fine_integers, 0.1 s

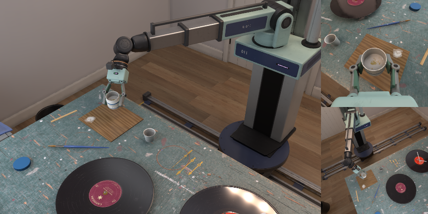R 877 -208 71, 65 38 -66, 50 -87 0, 52. Camera 1501 662 879, -56 -55 -62, -68 73 -3
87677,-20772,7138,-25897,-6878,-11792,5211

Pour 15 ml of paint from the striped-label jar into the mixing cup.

86084,-13863,7285,-26463,-7116,-10832,4636
